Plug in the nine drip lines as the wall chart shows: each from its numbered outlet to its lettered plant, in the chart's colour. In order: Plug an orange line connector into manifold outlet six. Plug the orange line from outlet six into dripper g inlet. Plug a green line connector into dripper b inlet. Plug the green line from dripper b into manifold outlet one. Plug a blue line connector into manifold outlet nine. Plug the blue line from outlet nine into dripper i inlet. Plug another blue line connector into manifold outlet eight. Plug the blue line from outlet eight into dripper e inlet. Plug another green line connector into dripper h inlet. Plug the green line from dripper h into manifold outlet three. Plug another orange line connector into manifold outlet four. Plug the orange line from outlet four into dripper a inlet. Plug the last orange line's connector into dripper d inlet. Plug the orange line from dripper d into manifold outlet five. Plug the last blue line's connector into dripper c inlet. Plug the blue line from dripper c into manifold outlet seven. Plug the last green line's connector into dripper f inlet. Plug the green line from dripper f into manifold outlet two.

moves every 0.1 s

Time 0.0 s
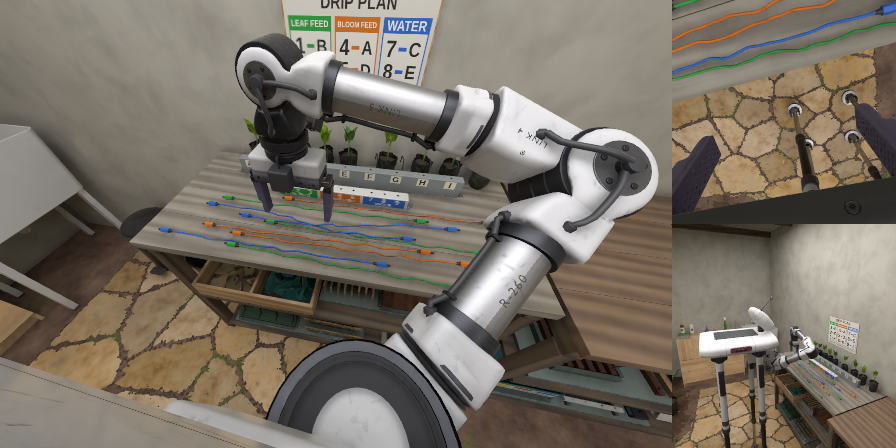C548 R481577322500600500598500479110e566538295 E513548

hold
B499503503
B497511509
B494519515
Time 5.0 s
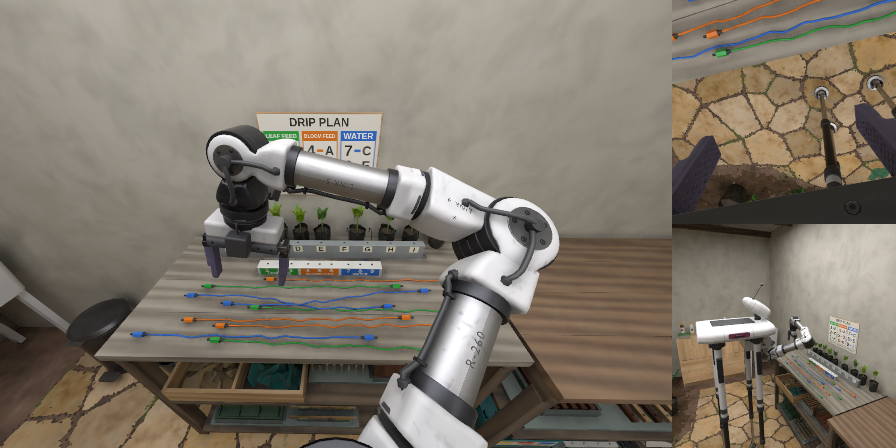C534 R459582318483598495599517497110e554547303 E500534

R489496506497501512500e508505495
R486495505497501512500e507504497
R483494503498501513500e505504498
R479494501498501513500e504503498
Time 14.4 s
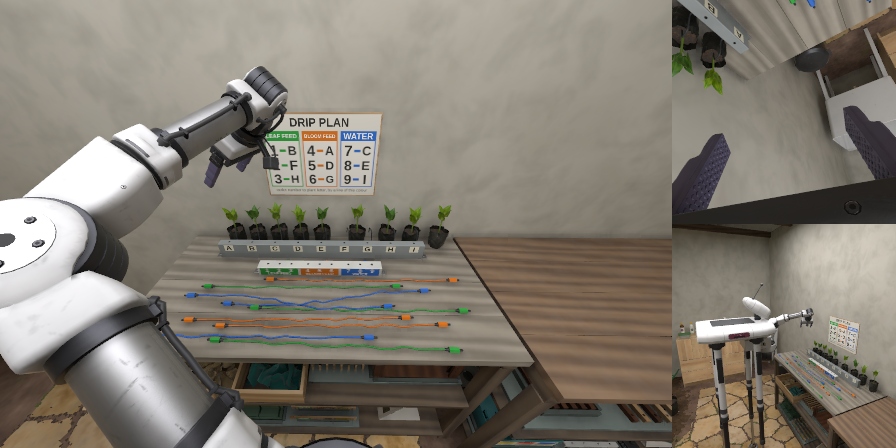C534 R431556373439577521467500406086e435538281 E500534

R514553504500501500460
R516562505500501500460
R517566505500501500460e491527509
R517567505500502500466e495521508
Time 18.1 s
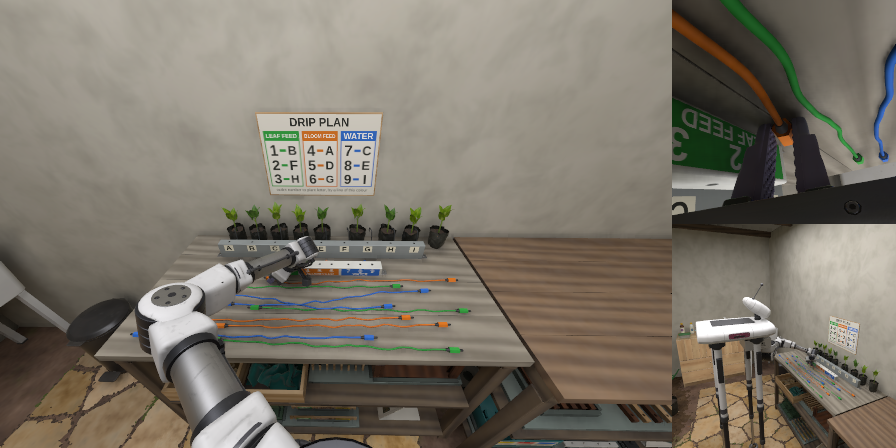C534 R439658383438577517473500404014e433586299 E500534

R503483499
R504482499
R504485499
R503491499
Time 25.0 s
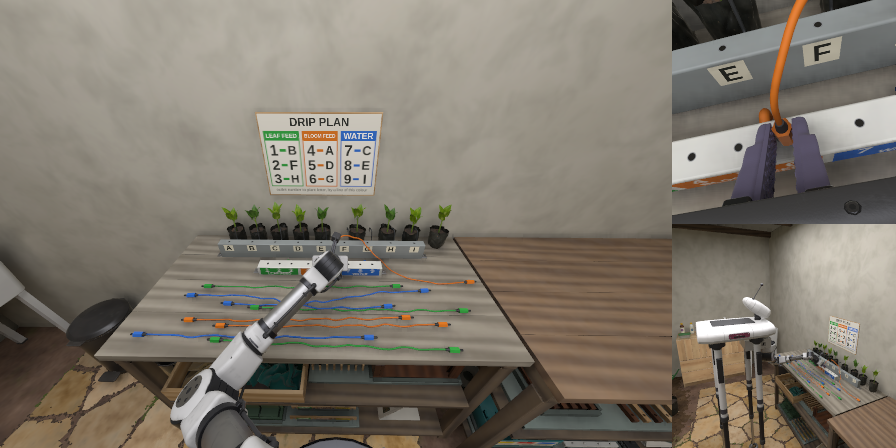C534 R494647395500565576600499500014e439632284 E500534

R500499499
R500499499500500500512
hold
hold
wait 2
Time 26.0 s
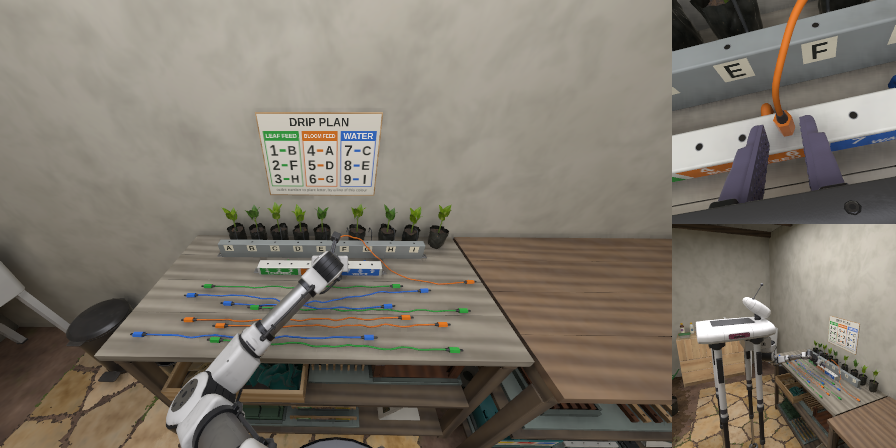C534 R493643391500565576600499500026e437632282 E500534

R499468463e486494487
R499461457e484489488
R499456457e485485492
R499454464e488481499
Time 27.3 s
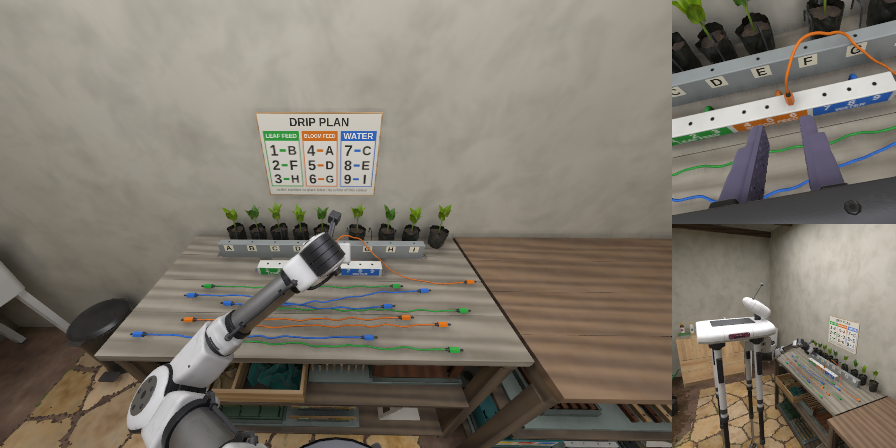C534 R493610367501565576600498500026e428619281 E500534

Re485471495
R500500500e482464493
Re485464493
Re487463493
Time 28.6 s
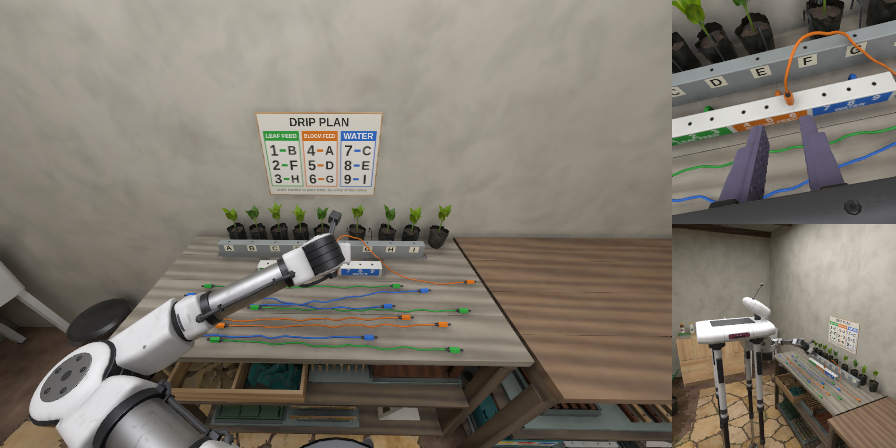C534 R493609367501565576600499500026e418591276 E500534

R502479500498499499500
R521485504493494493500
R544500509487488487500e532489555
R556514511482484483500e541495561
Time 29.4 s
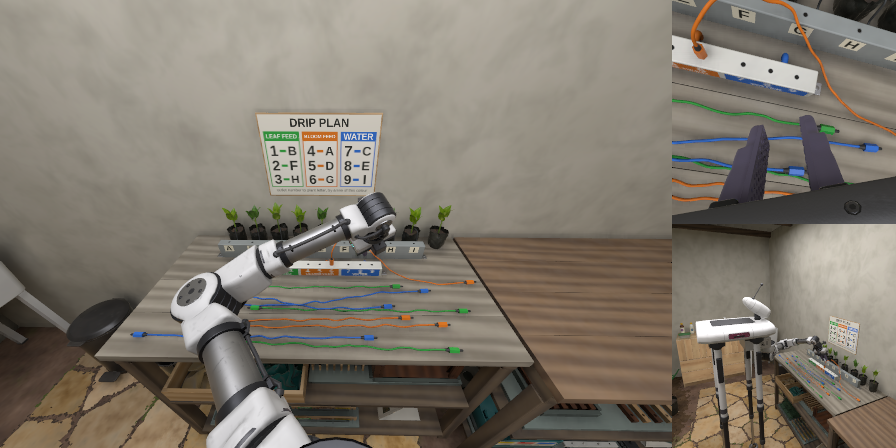C534 R526613373509588546586470542026e444590310 E500534

R550519507480482481500e539519525
R550517507481482481500
R550517507481482480500
R550517508481483480500
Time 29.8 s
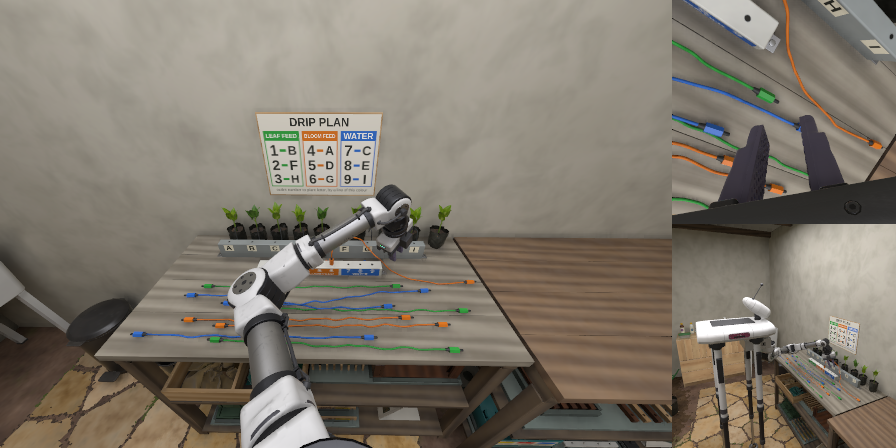C534 R548621376526594523560465572026e461599319 E500534

R550517508480483481500e534520510
R552516509480482481500
R554516510481482480500
R556519510481482480500
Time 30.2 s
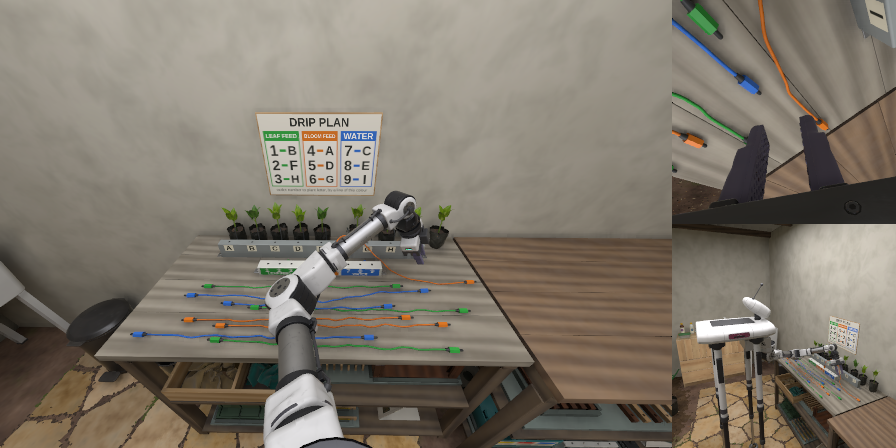C534 R571628380549587506529478593026e477609323 E500534

R557522511481482480500e535524500
R549527510484484483500
R535532508488487487500
R519530505493492492500
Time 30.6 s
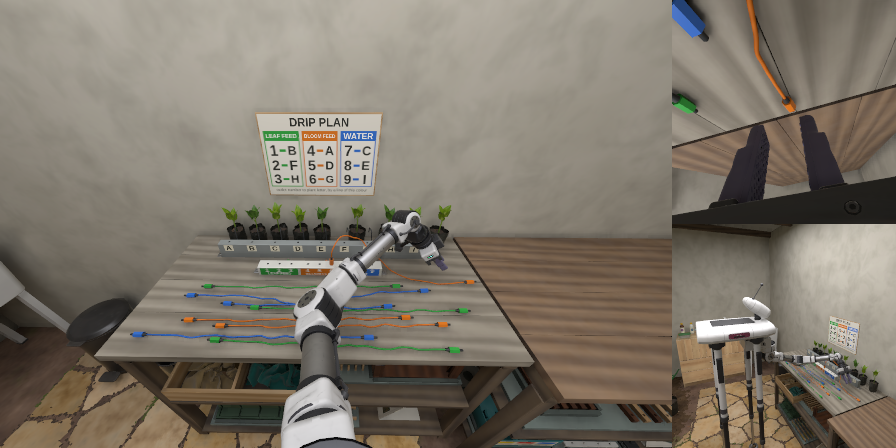C534 R591640385568573499503499600026e490619322 E500534

R506524503498497496500
R500514501
hold
hold
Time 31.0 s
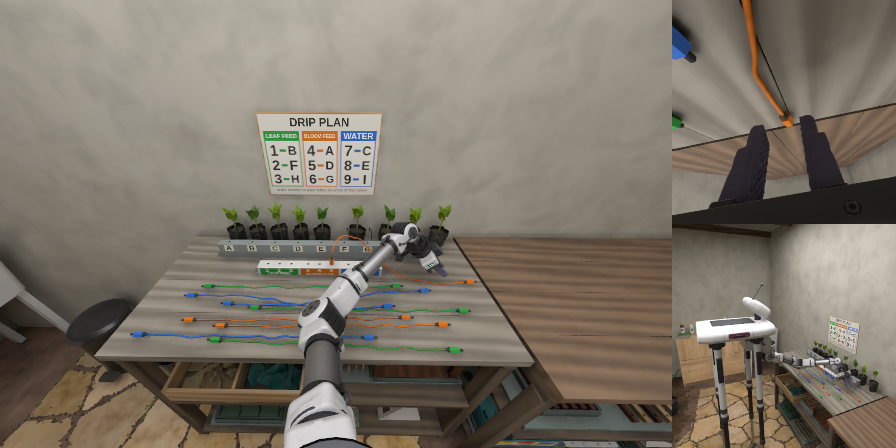C534 R593647385571571500500500600026e492624320 E500534

hold
R509497498500499500500
R519495496500497500500
R527496494500496500500e512495503
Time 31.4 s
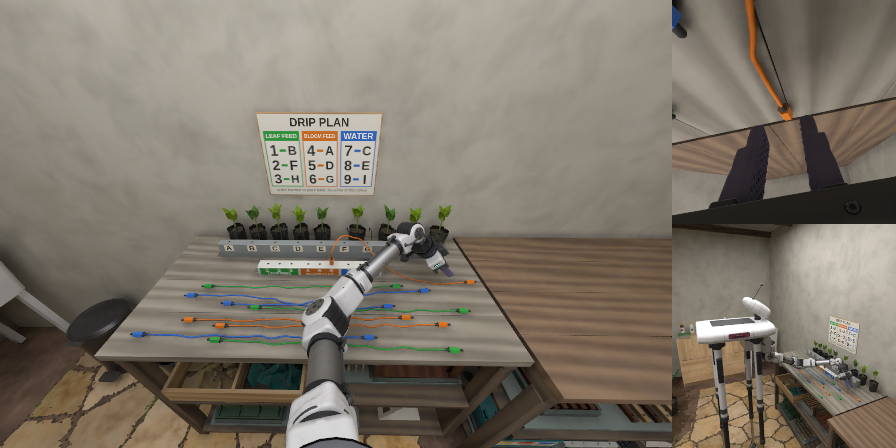C534 R598646384571571502497501600026e494623321 E500534

R528499494500495500500
R523503495500496500500
R516505497500497500500
R508503499
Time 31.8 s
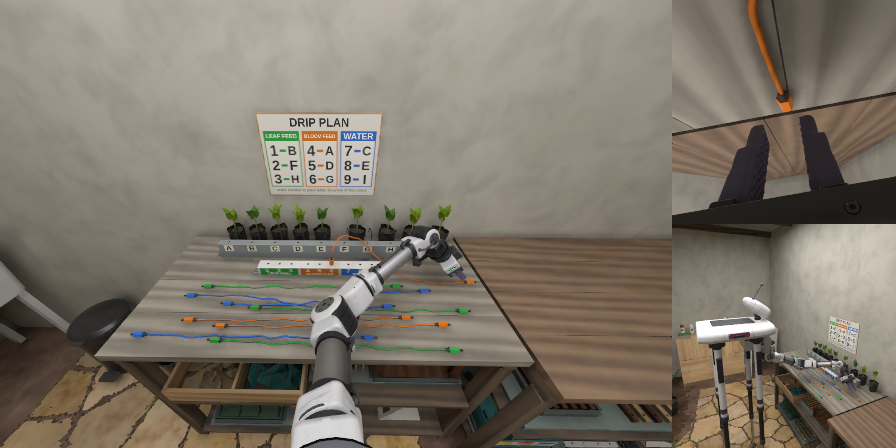C534 R607647382570571505492501600026e499622321 E500534

hold
hold
R508504501
R517508502
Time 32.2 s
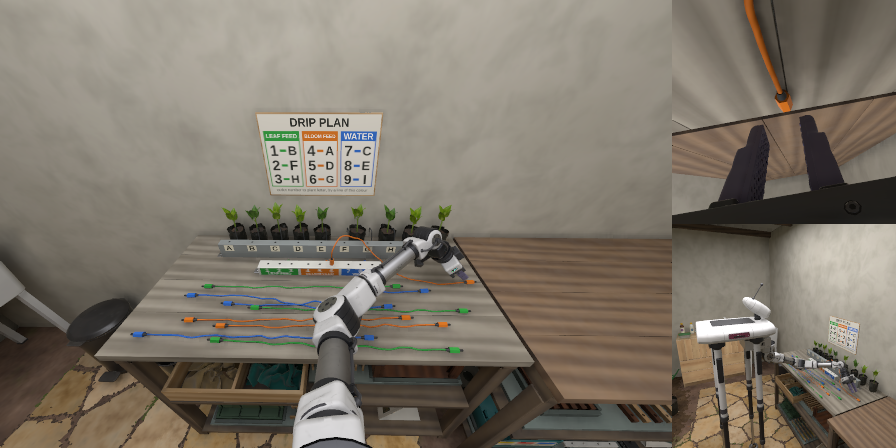C534 R610648383571571505492501600026e501622321 E500534

R523513502
R524517502501499500500
R518520501
R510520501
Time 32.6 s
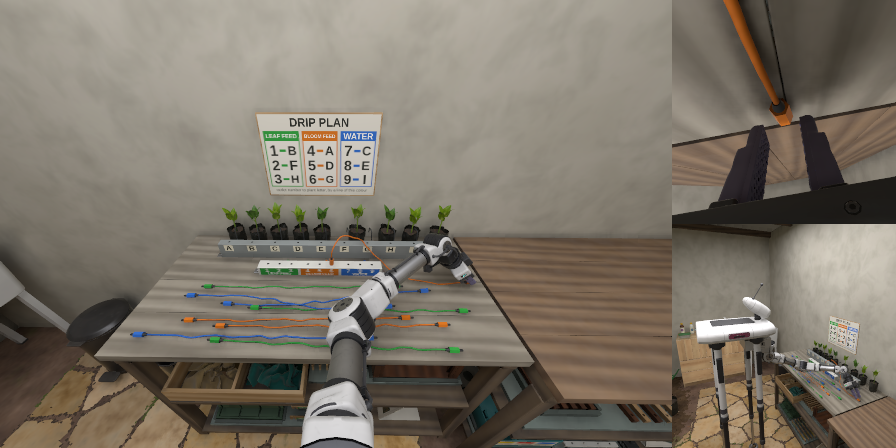C534 R618656384570571506491500600026e509623321 E500534

R504515501e504502499
R502510500
hold
R500502500500500500497
R500502500500500500473
hold
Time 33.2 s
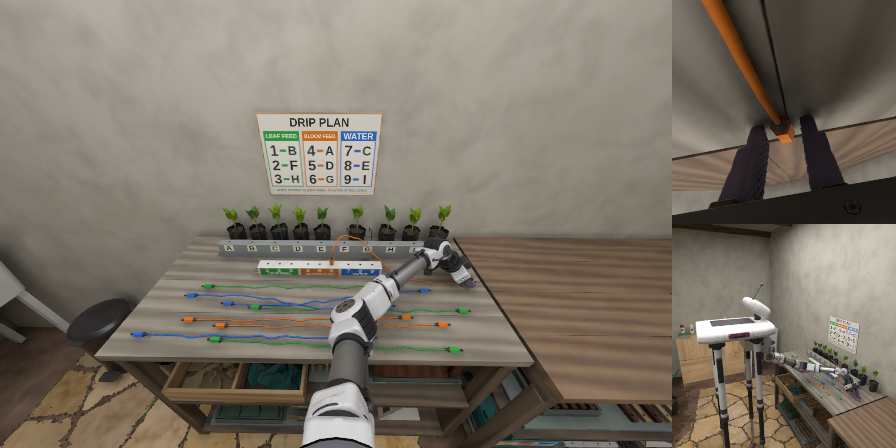C534 R619659384571570506491500600026e510623320 E500534

hold
hold
hold
hold
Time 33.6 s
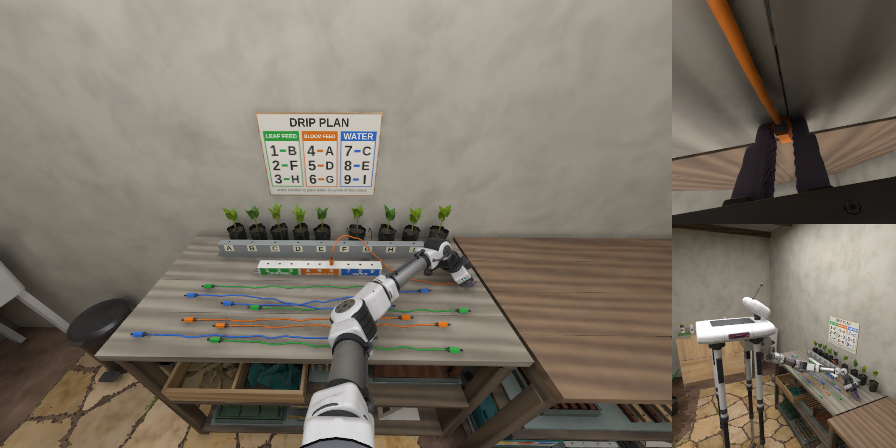C534 R619659384571570506491500600015e510623320 E500534

hold
R499498501
R497493501
R496486500
R496482499
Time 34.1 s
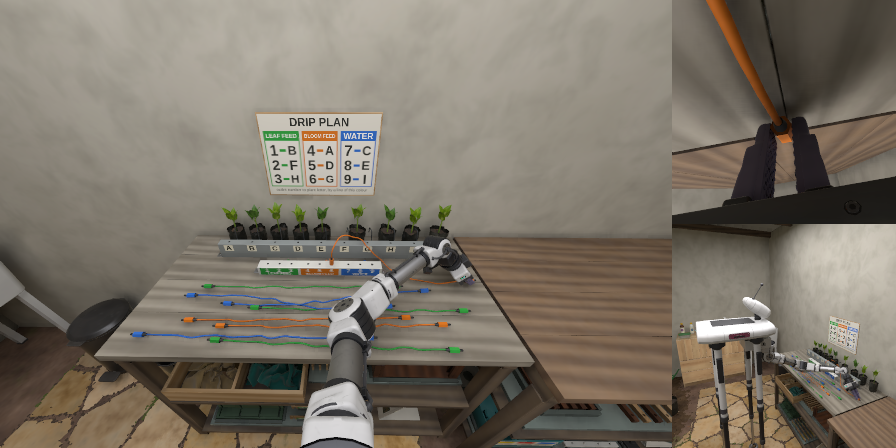C534 R618656384571571506491500600014e509623321 E500534

R496483500
R497487500
R498493500
hold
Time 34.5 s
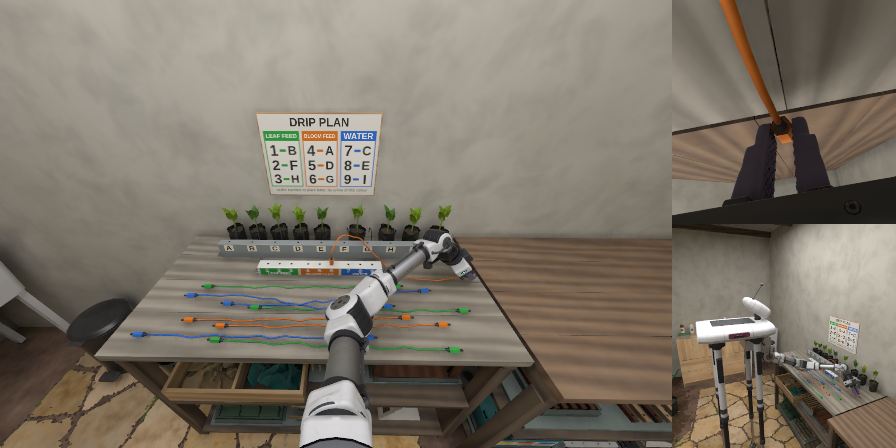C534 R617651384571571506491500600014e508621322 E500534

hold
hold
R500486500
R497472500501502502500e497483507
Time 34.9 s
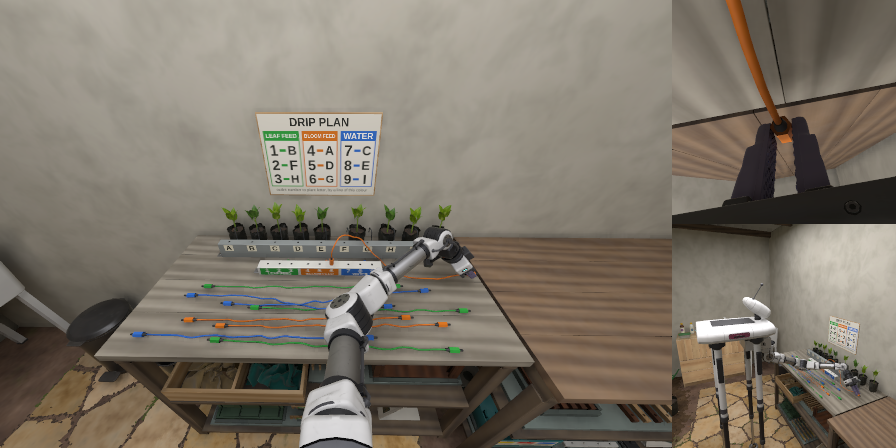C534 R616647384571571506491500600014e508620322 E500534

R479466504508508509500e490473512
R460469509515516516500e483468512
R449476512518519519500e479468511
R447483512518520520500e478469509
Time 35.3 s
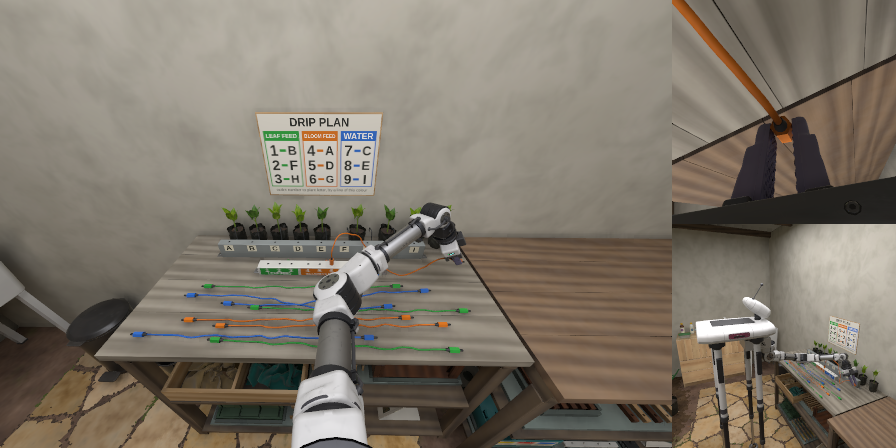C534 R599635387554583509516479596014e501608327 E500534

R447487513519521521500
R448488513519521521500
R450488513519521521500
R451488513519521521500e475476501
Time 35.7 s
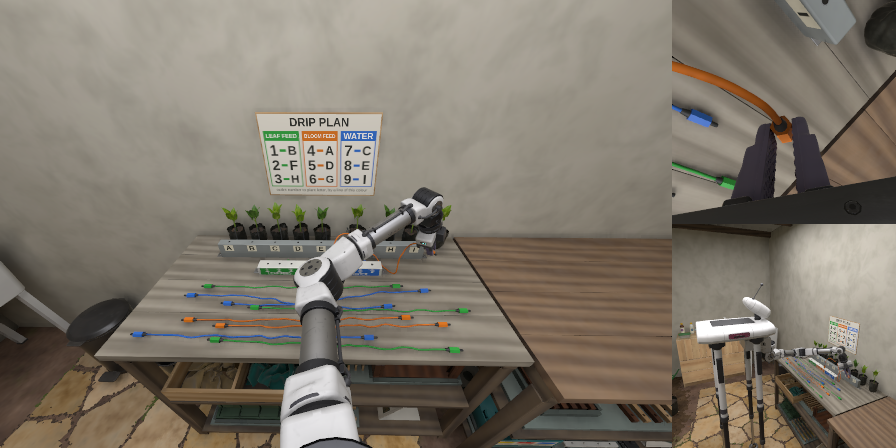C534 R577629392531593521553465577014e491598328 E500534

R452488513519520521500
R452487513519520521500
R453487514519520521500e470481495
R453486514519520520500e465479492
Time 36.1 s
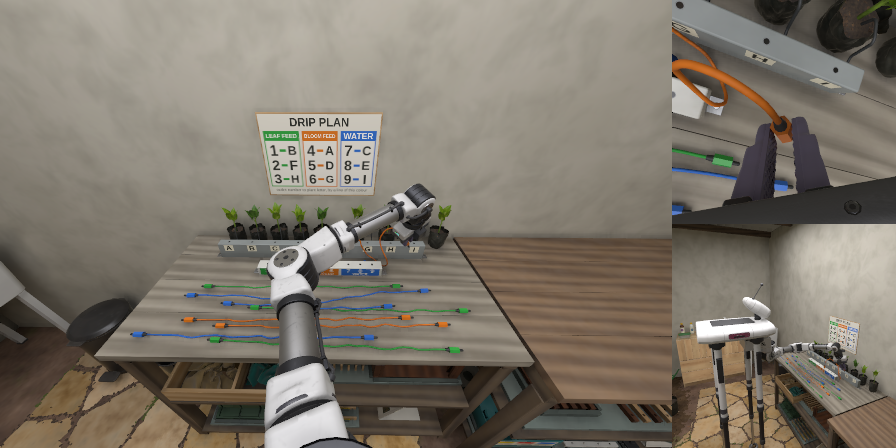C534 R557623398511590541583469546014e478589327 E500534

R451486515519520520500
R450488517518520520500
R449495521518520520500e460491483
R452506524518519519500e463496483
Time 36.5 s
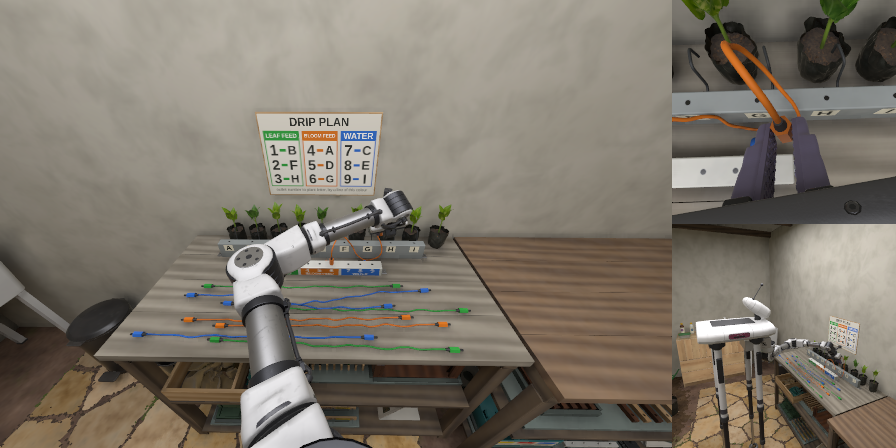C534 R534620406501577563599489512014e461584321 E500534

R469523524514514514500
R487536522508508508500
R498533516e503516501
R500522510e503509501
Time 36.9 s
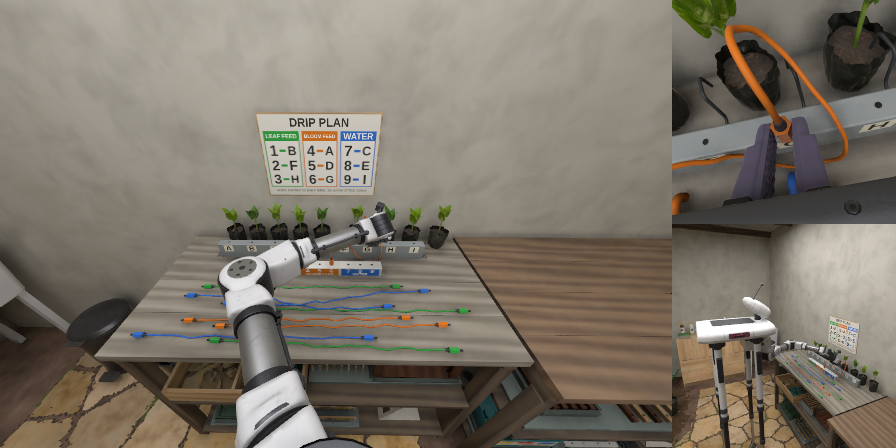C534 R528633414500571571600500500014e456589318 E500534

R501509504500500500500
R500503501
hold
R500500500
R500500501
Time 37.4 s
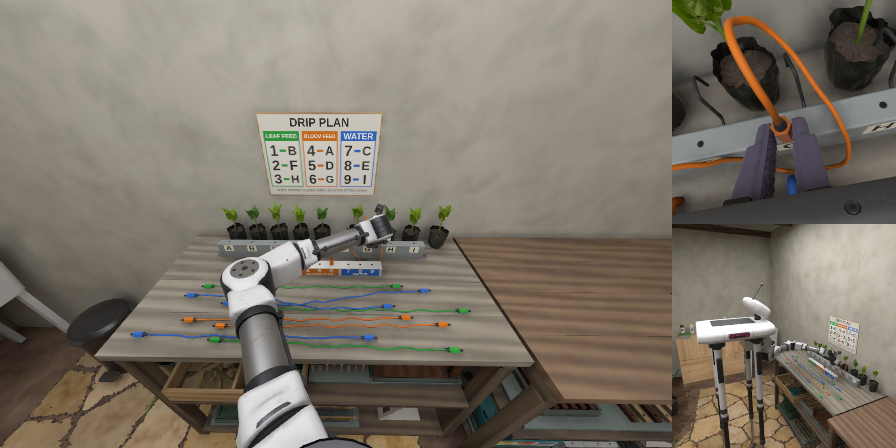C534 R528634414500571571600500500014e457590319 E500534

R501502507501500500500
R501504513
R501506510
R500506504
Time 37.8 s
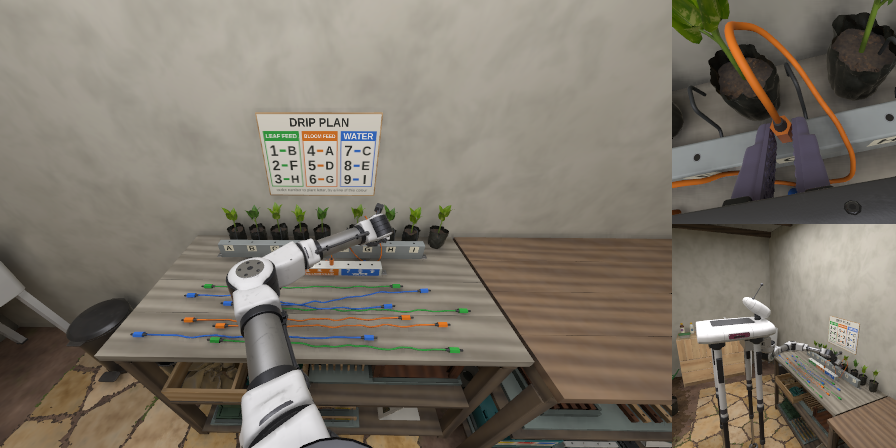C534 R529636418500570571600500500014e459591319 E500534

R500508500
R500510500
R500508500
hold
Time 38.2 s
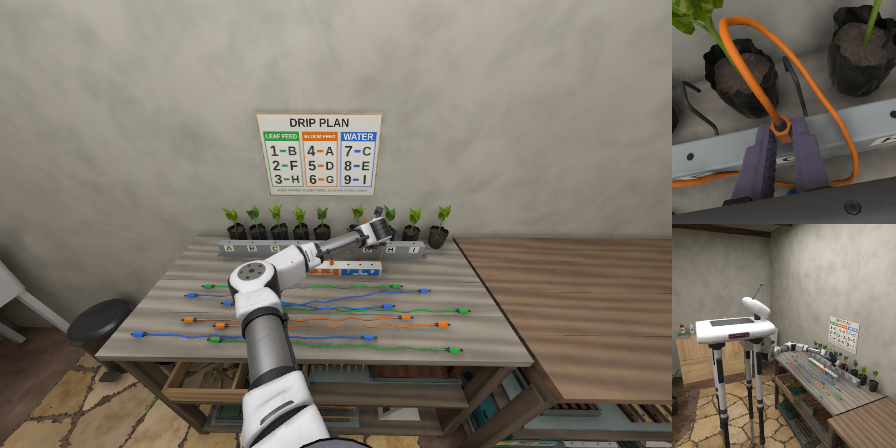C534 R529638418500570572600500500014e459593320 E500534

hold
hold
R500507500
R500511500
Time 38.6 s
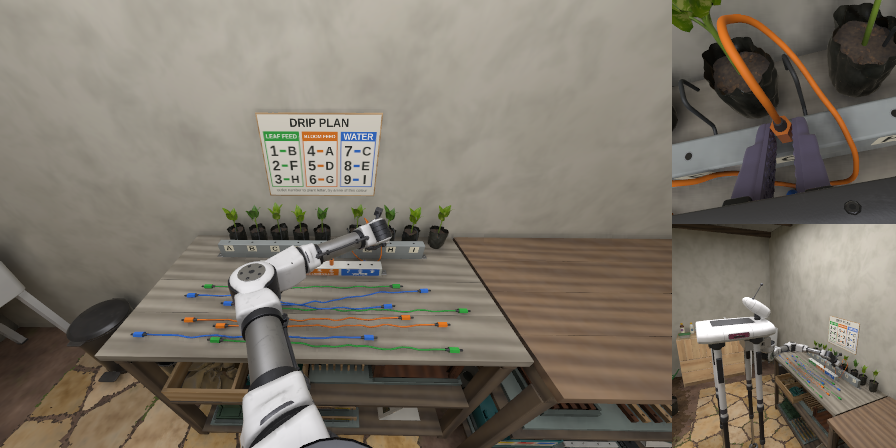C534 R529639418500569572600500500014e459593320 E500534

R500513500e502503501
R500515501e501503500
Re501503500
R500510500
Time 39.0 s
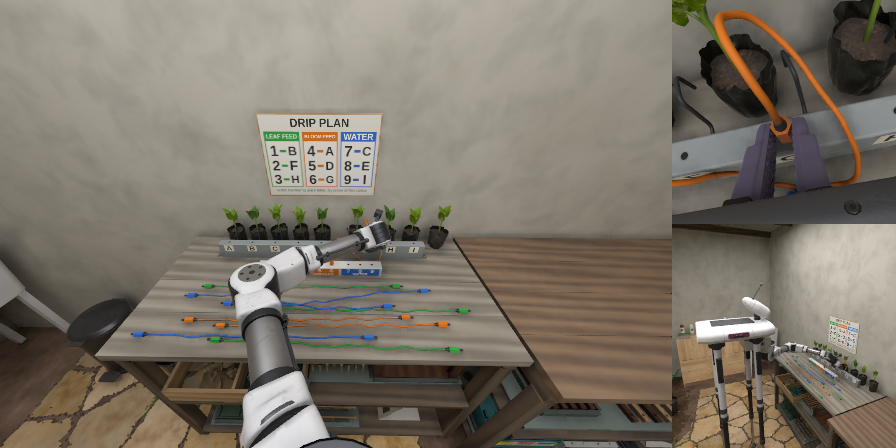C534 R529640419500569573600500500014e459594320 E500534

R500505500
R500499500
R500498500
hold
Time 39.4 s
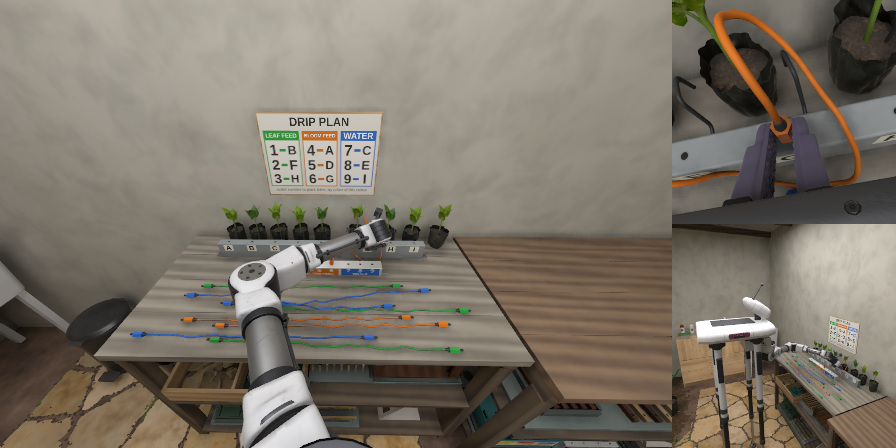C534 R529640418500570571600500500014e459593319 E500534

hold
R500498500500500500512
hold
hold
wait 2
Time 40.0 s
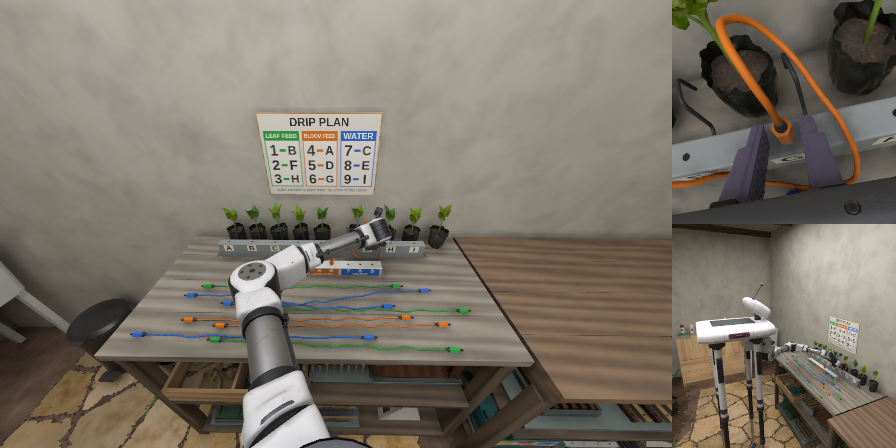C534 R529639418500570571600500500026e459593320 E500534

hold
R500495495
R500484487
R499469477e486481494
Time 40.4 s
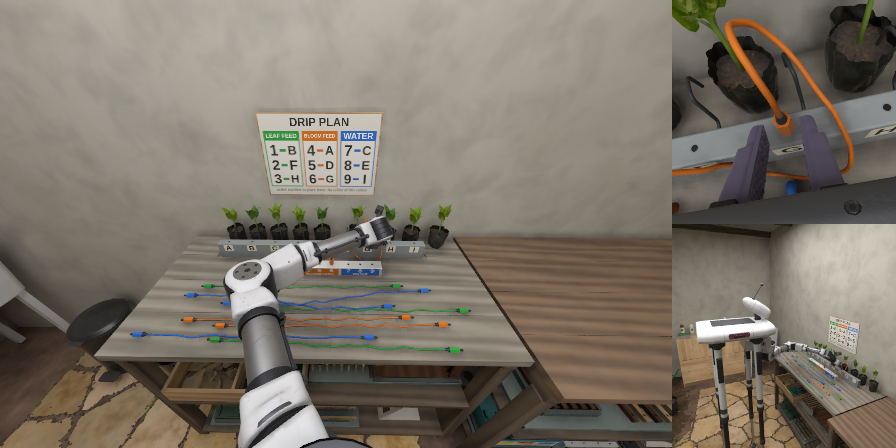C534 R529635414500570571600500500026e458591319 E500534

R499457468e483473492
R493452462497503503500
R483454458492509509500
R467466460487513513500e473463478
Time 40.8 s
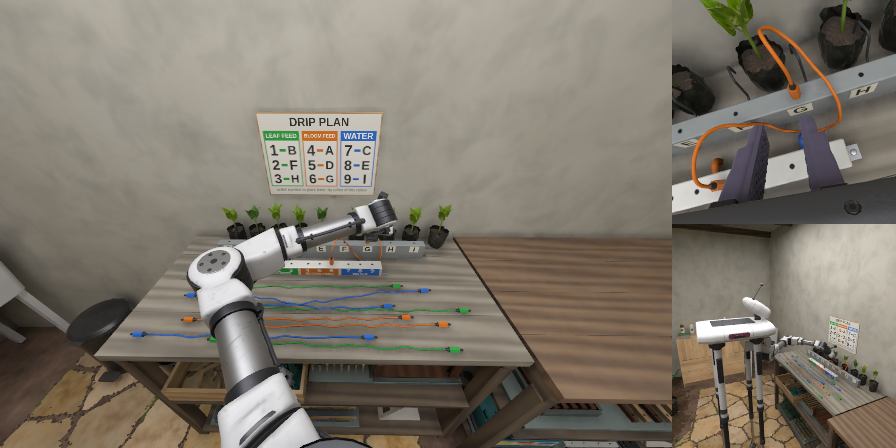C534 R524615398500575566599507491026e449579314 E500534

R450482464485514516500e467471471
R438496470483516517500e467480468
R433504474482517518500e470485468
R431508478482518518500e476486471
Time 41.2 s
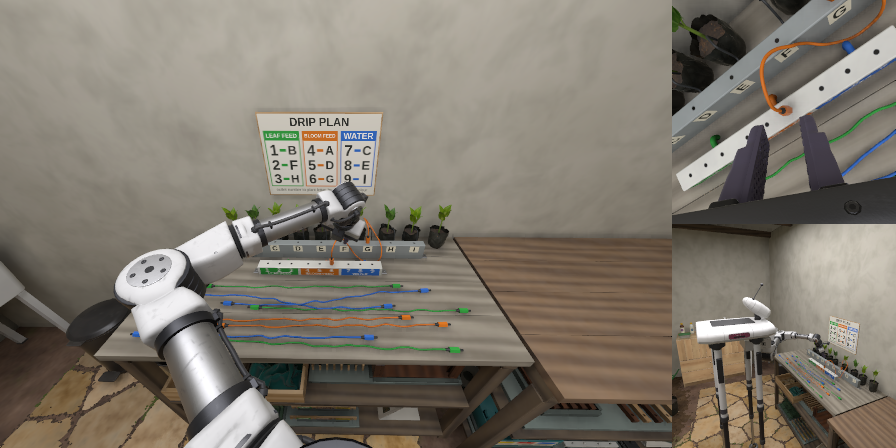C534 R498613385493588547590526464026e436569300 E500534

R430510479481518519500e480488474
R429511481481518520500e485489478
R429512484481519520500e489488481
R429513487480519520500e493490486
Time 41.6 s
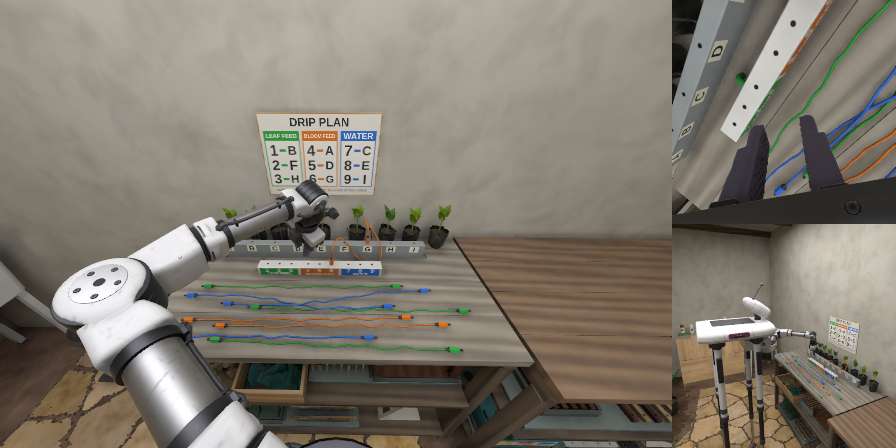C534 R468618377477594525566534433026e428564290 E500534

R428514490481519520500e496492491
R428515493481518520500e498493494
R429515496482518519500e500495498
R430516499482518519500e501498500
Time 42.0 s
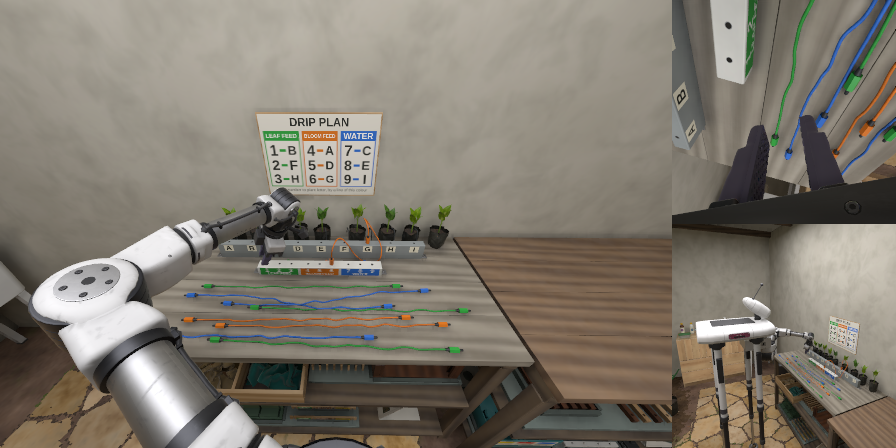C534 R437625374456589508535526410026e427561287 E500534

R430517502483517519500e501501502
R431519504484517518500e501504503
R432521504485516516500e500509504
R440526504487514514500e500513505
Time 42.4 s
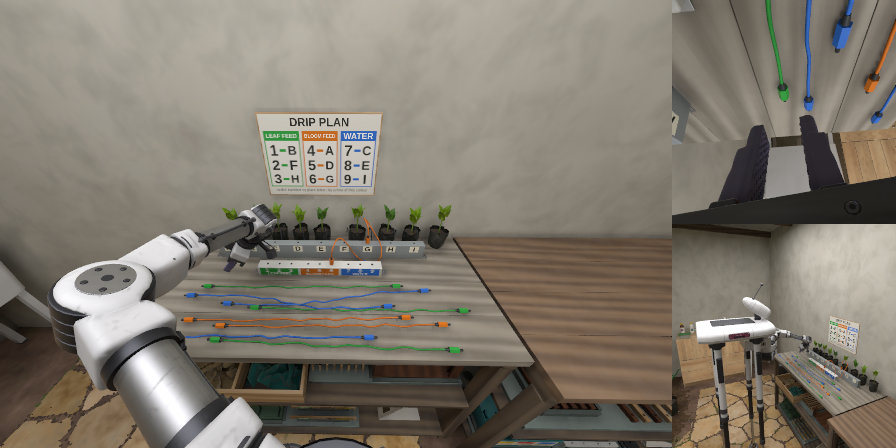C534 R407633374437577501508508401026e427563288 E500534

R454532504490512512500e500517506
R472533503494508508500e500519506
R488529502498504504500e501515506
R498520502e501511505
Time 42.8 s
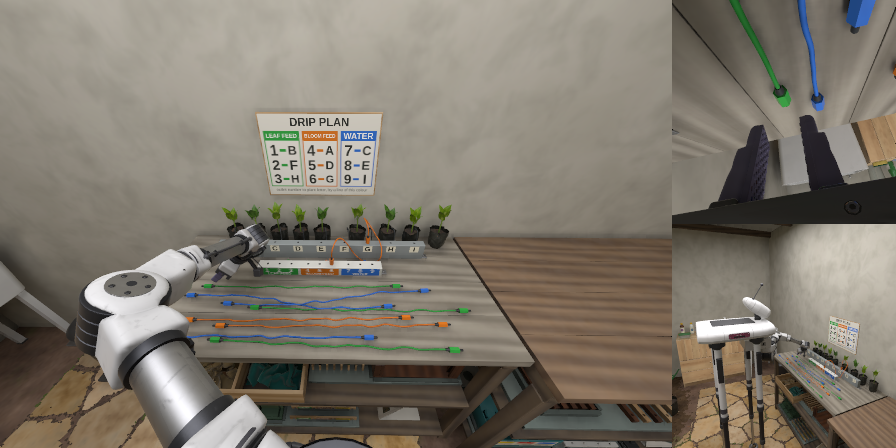C534 R397646375429571501498499400026e428570291 E500534

R501509501
hold
hold
hold
